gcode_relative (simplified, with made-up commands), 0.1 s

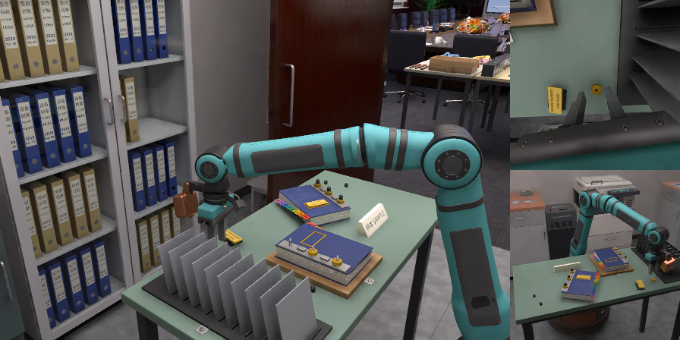R 635 438 59, -1 0 -100, -41 91 0, 35. Base. Camera -248 1011 695, 72 -58 -38, -62 -78 0

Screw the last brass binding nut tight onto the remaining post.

G91 G1 X1.2 Y0.7 Z0.1 A0.0 B0.0 C0.4 S34.7
